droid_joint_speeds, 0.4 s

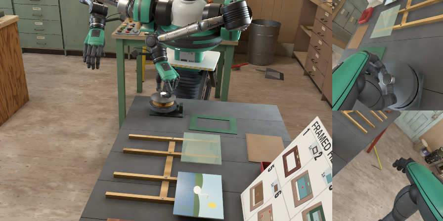R joints 47 103 -32 137 84 -53 30, 414 -284 165, 1 0 -100, 97 26 1, 96, tips 15 -31 111, 21 125 111, 4 126 113, -13 126 109, -29 121 88. L joints 115 9 -113 105 79 -97 145, 444 6 68, 1 0 -100, -62 -78 0, 10, tips 18 -29 106, 18 -63 108, 6 -45 62, -10 -43 56, -22 -42 51. Torso joints 219. Base. Camera 1649 354 644, -86 -24 -45, -28 96 3

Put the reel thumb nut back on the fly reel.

[-0.01, 0.00, 0.00, 0.00, -0.01, 0.00, 0.00, 0.00, 0.000, 0.000, 0.000, 0.000, 0.000, 0.000, 0.000, 0.000, 0.000, 0.000, 0.000, 0.000, 0.000, 0.000, 0.000, 0.22, 0.62, -0.25, 0.64, -0.82, 1.12, -1.50, 1.00, 0.000, 0.000, 0.000, 0.000, 0.000, 0.000, 0.000, 0.000, 0.000, 0.000, 0.000, 0.000, 0.000, 0.000, 0.000, 0.002, 0.000, 0.000, 0.000]
